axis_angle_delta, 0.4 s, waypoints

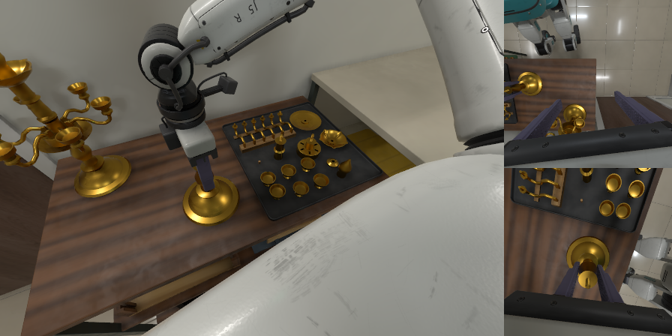R 420 -91 104, 0 0 -100, -100 5 0, 41. L 450 260 324, 0 0 -100, 0 100 0, 128. Base. Head -32 52. Camera 134 -40 476, 53 -33 -78, -53 -85 0

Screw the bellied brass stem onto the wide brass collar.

right position: 0.0 0.0 -0.1; rotation: -0.01 -0.01 -1.00 0.5; gripper: 5.3
left position: 0.0 0.0 0.0
base: 0.0 0.0 0.0
head: 0.1 0.0
